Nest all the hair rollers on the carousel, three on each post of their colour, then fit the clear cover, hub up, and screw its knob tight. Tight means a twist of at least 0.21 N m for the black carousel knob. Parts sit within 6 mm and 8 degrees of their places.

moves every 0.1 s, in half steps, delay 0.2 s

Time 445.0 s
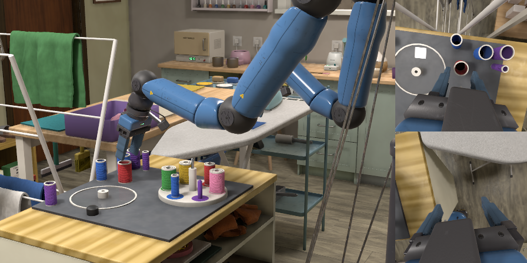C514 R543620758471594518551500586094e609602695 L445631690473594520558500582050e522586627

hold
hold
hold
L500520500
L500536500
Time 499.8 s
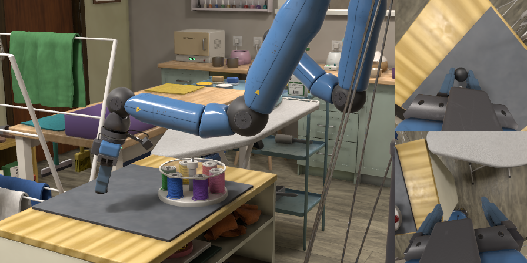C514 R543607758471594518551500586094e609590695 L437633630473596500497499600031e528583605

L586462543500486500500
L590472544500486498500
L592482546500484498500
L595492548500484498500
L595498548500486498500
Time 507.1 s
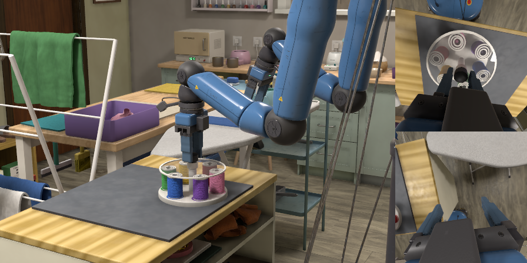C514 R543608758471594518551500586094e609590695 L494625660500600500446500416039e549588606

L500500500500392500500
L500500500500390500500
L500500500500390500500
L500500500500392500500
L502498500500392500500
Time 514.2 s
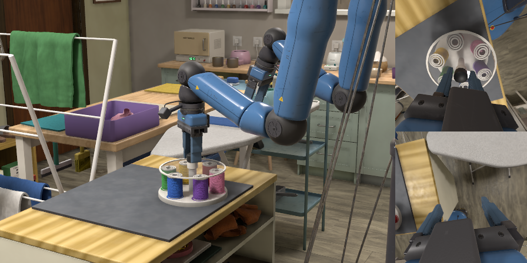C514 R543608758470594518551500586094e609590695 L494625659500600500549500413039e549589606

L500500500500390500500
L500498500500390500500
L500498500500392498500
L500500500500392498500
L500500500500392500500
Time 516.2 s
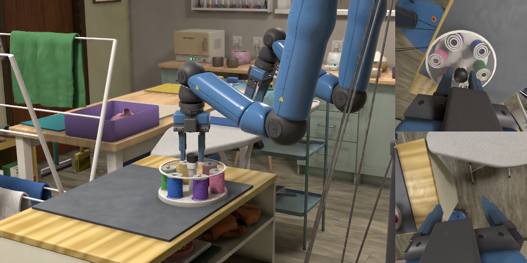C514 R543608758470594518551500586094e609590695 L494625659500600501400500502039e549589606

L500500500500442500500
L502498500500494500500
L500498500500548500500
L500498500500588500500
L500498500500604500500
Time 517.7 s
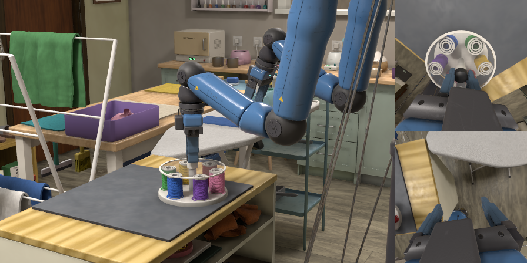C514 R543608758471594518551500586094e609590695 L494625660500600500500500600030e549589606

L500498500500608500500
L500498500500608502500
L500498500500608502500
L500498500498608502500
L500498500498608502500
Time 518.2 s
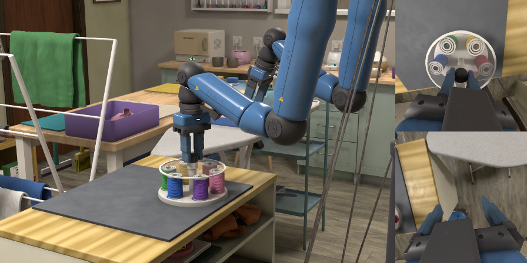C514 R543608758471594518551500586094e609590695 L494625660500600501586499551030e549589606

L500498500500610502500
L500498500500610502500
L500498500500608502500
L500498500500608502500
L500498500500608502500
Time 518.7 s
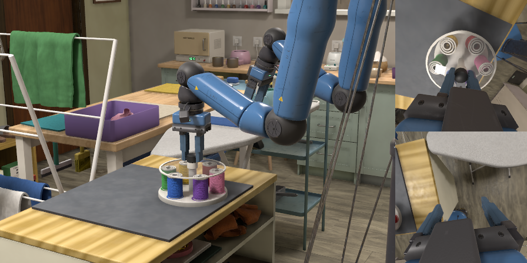C514 R543608758471594518551500586094e609590695 L494626660501600500587500451030e549589606

L500498500500608502500
L500500500500608502500
L500500500500608502500
L500500500500610502500
L500502500500602502510
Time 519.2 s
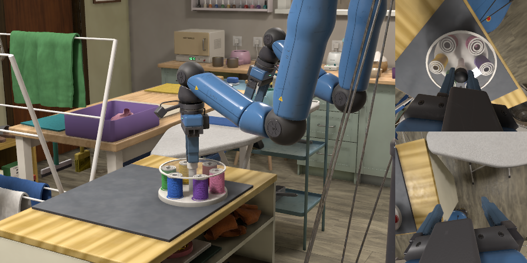C514 R543608758470594518551500586094e609590695 L494626660500600500503500400030e549588606

L500502500500562500509
L500502500500520500500
hold
hold
hold
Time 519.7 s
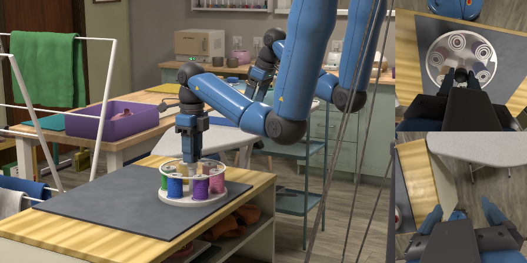C514 R543608758470594518551500586094e609590695 L494626660500600500446500416039e549588606

hold
hold
L502498500500454500500
L500498500502408500500
L500498500502392500500
L500498500500392500500
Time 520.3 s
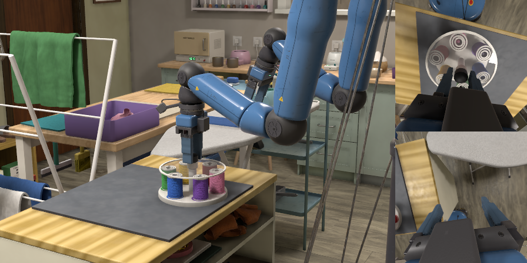C514 R543608758470594518551500586094e609590695 L494626660500600500459500409039e549589606

L500500500500392500500
L500500500500390500500
L500498498500390498500
L500498500500392500500
L500500500500390500500
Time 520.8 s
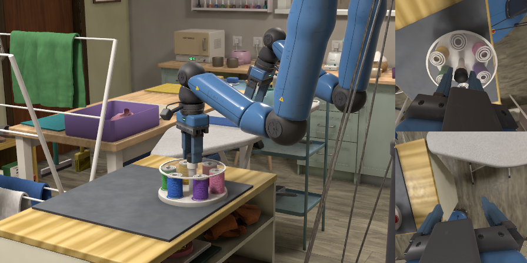C514 R543608758471594518551500586094e609590695 L494626660500600500558501418039e549589606

L500500500502390500500
L500498500502392500500
L502498500500392500500
L500500500500392498500
L500500500500390500500
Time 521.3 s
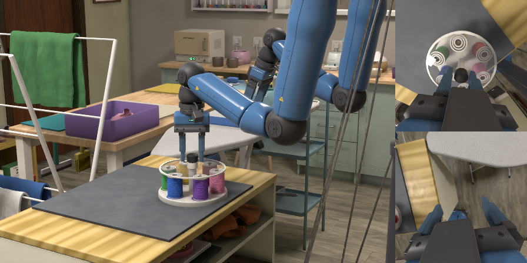C514 R543608758471594518551500586094e609590695 L494625660500600501600500509039e549589606

L500500498500390500500
L500500500502392500500
L500498500502392500500
L502498500500390500500
L500500500500390500500
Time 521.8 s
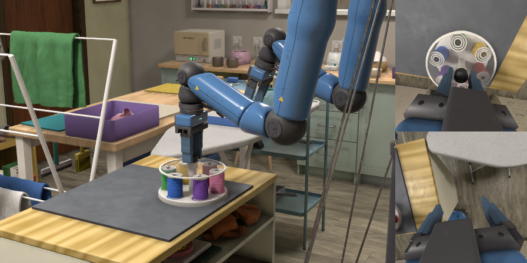C514 R543608758471594518551500586094e609590695 L494626660500600500542500591039e549589606

L500500500502392500500
L500500500502392500500
L500500500500392498500
L500500500500390498500
L500498498500390500500
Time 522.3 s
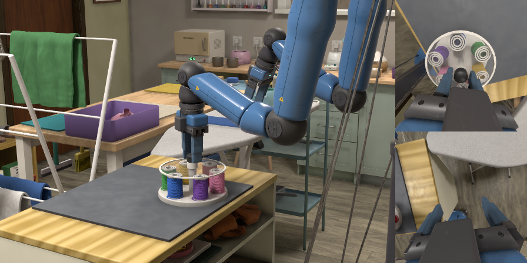C514 R543608758471594518551500586094e609590695 L494625660500600501442499582039e549589606

L502498498500392500500
L502500500500392500500
L500500500500392500500
L500500500500398500482
L500500500500440500500
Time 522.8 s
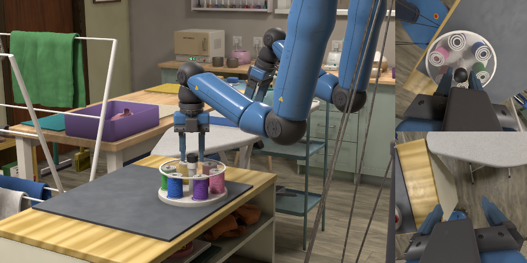C514 R543608758471594518551500586094e609590695 L494625659500600500400500491039e549589606

L500500500500494502500
L500500500500548502500
L500500500500588500500
L500502500500606500500
L500502500500608500500
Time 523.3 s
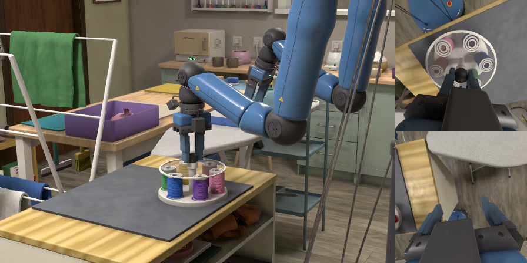C514 R543608758471594518551500586094e609590695 L494626660500600500408500461030e549589606

L500502500500608500500
L500504500500608500500
L500504500500608500500
L500504500500608500500
L500504500500608502500
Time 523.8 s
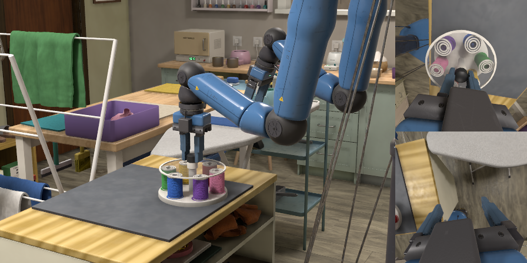C514 R543607758470594518551500586094e609590695 L494626660500600501419500559030e549589606

L500504500500608502500
L500504500500606500500
L500504500500606500500
L500504500500608502500
L500504500500604502500
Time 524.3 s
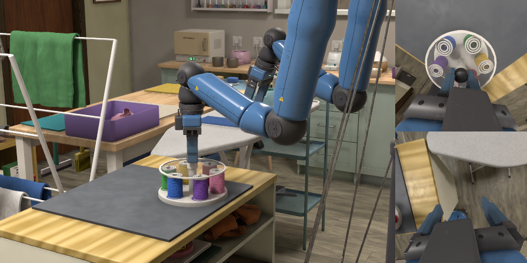C514 R543608758470594518551500586094e609590695 L494626660500600500509499600030e549589606

L500504500498578500500
L500504500498548500500
L500504500500524500500
hold
hold
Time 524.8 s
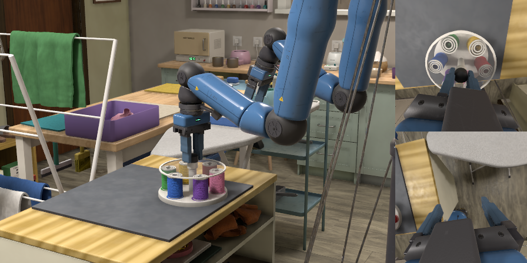C514 R543607757470594518551500586094e609590695 L494626660500600501578499563030e549589606

L500504500500544502500
L500504500498590502500
L500504500498604502500
L500504500500600502500
L500502500500576502500
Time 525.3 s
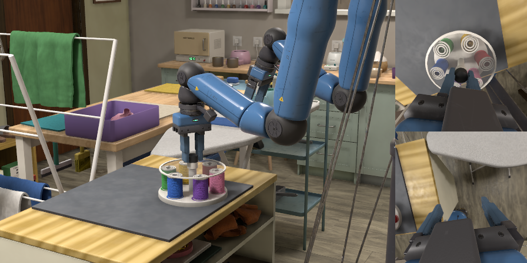C514 R543607758470594518551500586094e609590695 L494626660500600501595499530030e549589606

L500502500500548502500
L500502500500524502500
hold
hold
L500502500500544502500
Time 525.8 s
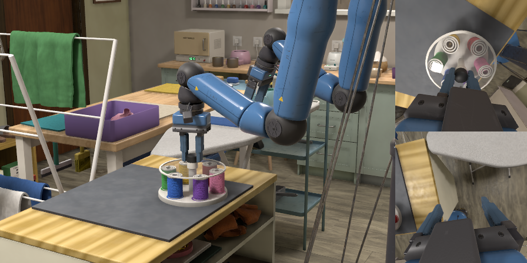C514 R543608758471594518551500586094e609590695 L494626660501600500595500470030e549589606

L500502500500590502500
L500502500500606502500
L500502500500602502500
L500502500500576502500
L500502500500548502500
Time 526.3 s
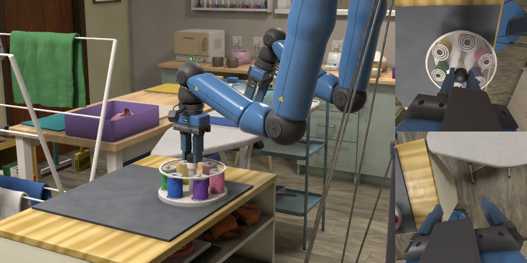C514 R543608758470594518551500586094e609590695 L494626660501600500565500424030e549588606

L500502500500524502500
hold
hold
L500502500500538500500
L500502500500580500500
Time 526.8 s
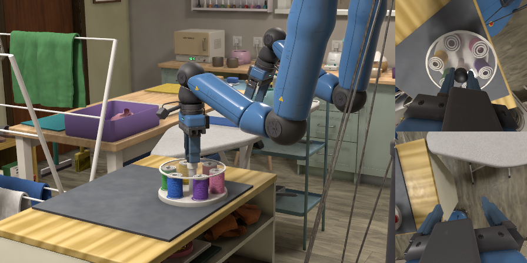C514 R543608758470594518551500586094e609590695 L494626660500600500529500404030e549589606

L500502500500594500500
L500502500500592500500
L500502500500572500500
L500502500500548500500
L500502500500526500500
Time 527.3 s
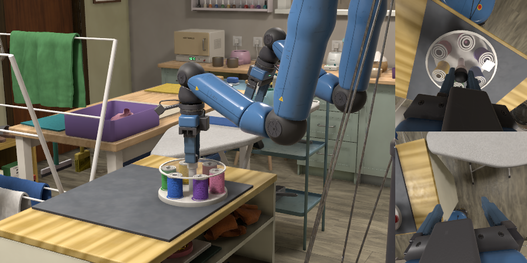C514 R543608758470594518551500586094e609590695 L494626660500600500467500406030e549589606

hold
L500502500500504500500
hold
L500502500500502500510
L500502500500502500508
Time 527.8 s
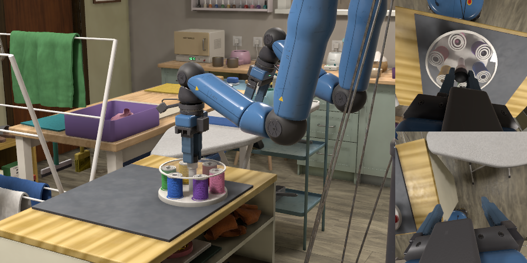C514 R543608758470594518551500586094e609590695 L494626660500600500447500415030e549589606

hold
hold
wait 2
L502498498500492500500
L502498498500454500500
L500498500500412500500
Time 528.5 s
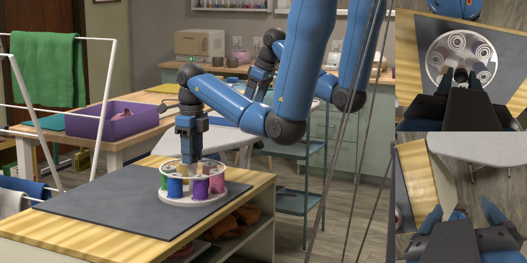C514 R543608758471594518551500586094e609590695 L494626660500600500447500415038e549589606

L500498500500394500500
L500498500500392500500
L500498500502392500500
L500498500502400500483
L500498500500440500500
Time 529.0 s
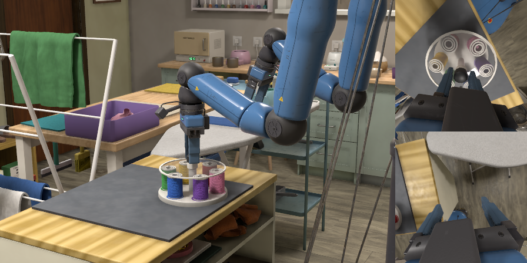C514 R543608758470594518551500586094e609590695 L494626659500600500530500405038e549589606

L500498500498488500500
L500500500500526500500
L500500500500544500500
L500500500500532500500
L502500500500514500500
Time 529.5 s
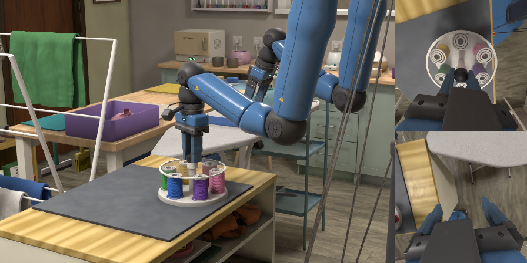C514 R543608758470594518551500586094e609590695 L494626659500600501552501415031e549589606

hold
hold
L500500500500528500500
L500502500500552500500
L500502500500538500500
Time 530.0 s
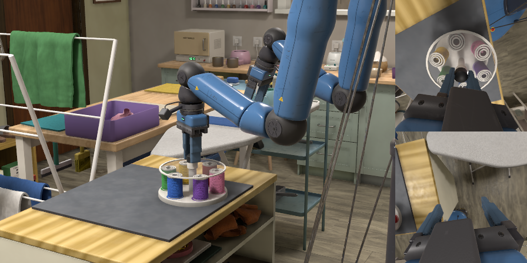C514 R543608758471594518551500586094e609590695 L494626659500600500541500409031e549589606

L500502500500516500500
hold
hold
L500500500500508500500
L500500500500514500500
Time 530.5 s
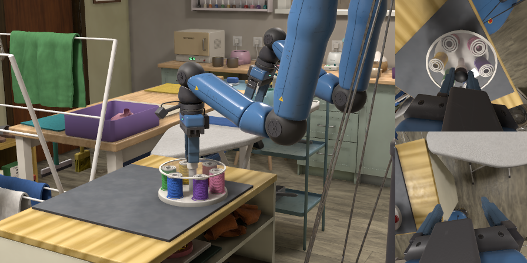C514 R543608758470594518551500586094e609590695 L494626660500600500521500402030e549589606

L500500500500518500500
L500500500500520500500
L502500500500522500500
L502500500500520500500
L500500500500514500500
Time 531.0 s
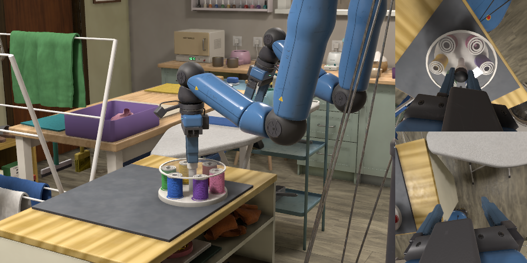C514 R543608758471594518551500586094e609590695 L494626660500600500509500400031e549589606

hold
hold
L500500500500502500513
hold
hold
hold
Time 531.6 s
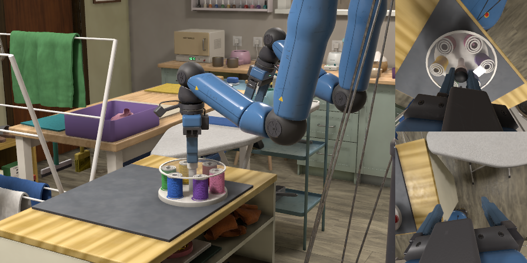C514 R543608758470594518551500586094e609590695 L494626660500600500502500400030e549588606

hold
hold
L500500500500500502506
hold
L500498500
L500484500502496502500
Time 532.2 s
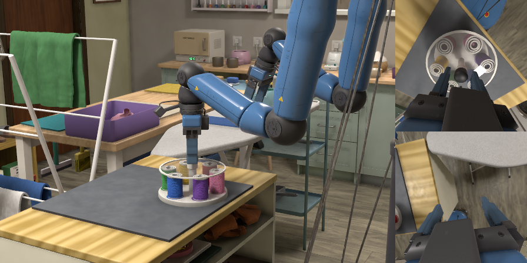C514 R543608758471594518551500586094e609590695 L494626660500600500501500400049e549589606

L500468500507492503520
L498456500513486506500
L492452499518480511500
L474464488518478513500
L458482478518478511500
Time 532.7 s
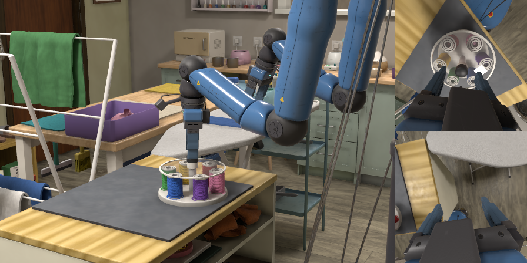C514 R543608758471594518551500586094e609590695 L493620660497600506507506400069e550589605

L451494473518476511500
L449496472518476513500
L449498472518478513500
L449498472518478513500
L449498470514482510500
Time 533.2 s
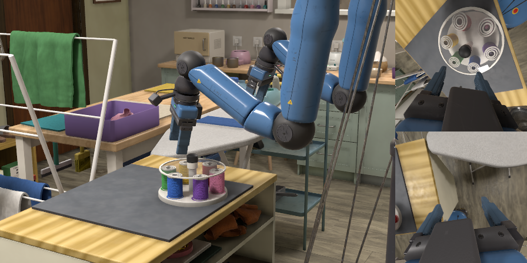C514 R543608758470594518551500586094e609590695 L483614654482596521527525407069e553590600

L451498469509488507500
L459498474505494505500
L473500480
L484500490
hold
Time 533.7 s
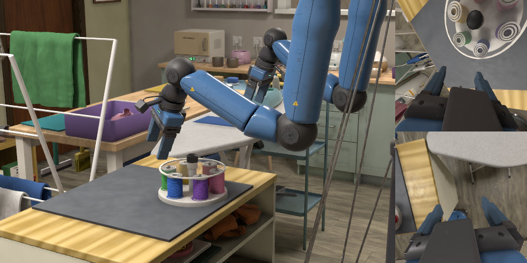C514 R543607758470594518551500586094e609590695 L469614646471591529537538415069e554590598

hold
hold
hold
hold
hold
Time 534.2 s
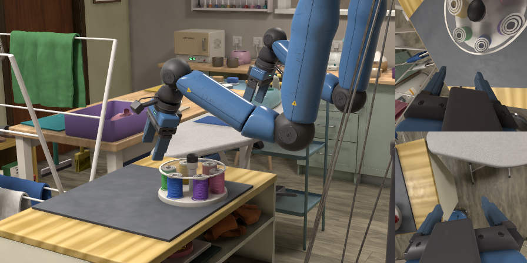C514 R543608758470594518551500586094e609590695 L467614645470591529537538415069e552590598

hold
hold
hold
hold
hold
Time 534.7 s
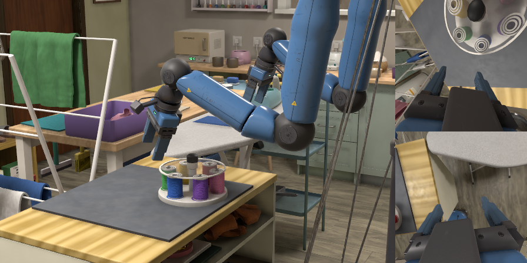C514 R543608758471594518551500586094e609590695 L467614645470591528537538415069e553590598

hold
hold
hold
hold
hold
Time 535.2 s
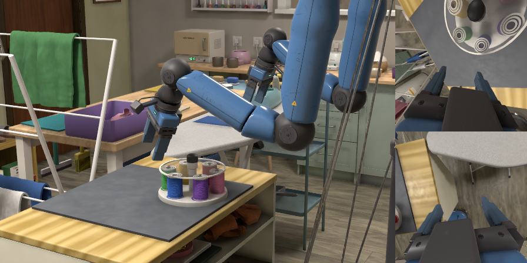C514 R543608758471594518551500586094e609590695 L467614645470591528537538415069e553590598

done
